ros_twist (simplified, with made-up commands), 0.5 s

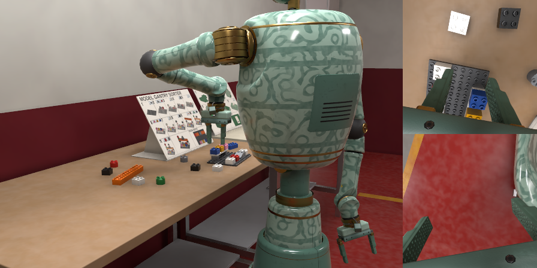R -33 -310 538, -26 -14 -96, 30 93 -21, 110. L 347 103 961, 0 0 -100, 81 58 1, 46. Base. Camera -1037 937 1301, 86 -48 -19, -49 -87 -1

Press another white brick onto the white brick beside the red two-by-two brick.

right_twist: {linear: {x: 0.000, y: 0.000, z: 0.000}, angular: {x: 0.00, y: 0.00, z: 0.00}}
right_gripper: {position: 0.110}
left_twist: {linear: {x: -0.110, y: 0.056, z: -0.080}, angular: {x: 0.00, y: 0.00, z: -0.04}}
left_gripper: {position: 0.046}
cmd_vel: {linear: {x: 0.000, y: 0.000}, angular: {z: 0.000}}
